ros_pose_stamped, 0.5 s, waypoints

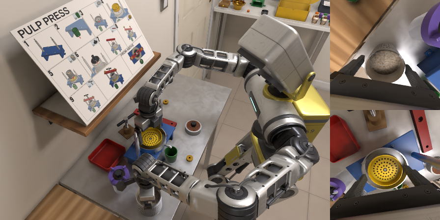R 499 -22 121, 0 0 -100, -67 -74 0, 105. L 498 230 68, 0 0 -100, 5 -100 0, 110. Base. Camera 439 612 894, -1 -71 -71, -100 2 -1
right_pose: {position: {x: 0.4991, y: -0.0223, z: 0.1212}, orientation: {x: -0.932, y: 0.362, z: 0.002, w: 0.002}}
right_gripper: {position: 0.1048}
left_pose: {position: {x: 0.4978, y: 0.2305, z: 0.0676}, orientation: {x: 1.000, y: 0.025, z: -0.001, w: 0.000}}
left_gripper: {position: 0.1100}
base: {forward: 0.0000, left: 0.0000, turn_left: 0.000}

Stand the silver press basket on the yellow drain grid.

right_pose: {position: {x: 0.4945, y: -0.0242, z: 0.1215}, orientation: {x: -0.931, y: 0.364, z: -0.004, w: -0.001}}
left_pose: {position: {x: 0.4978, y: 0.2300, z: 0.0731}, orientation: {x: 1.000, y: 0.025, z: -0.001, w: 0.000}}
left_gripper: {position: 0.0850}
base: {forward: -0.0002, left: 0.0000, turn_left: 0.000}
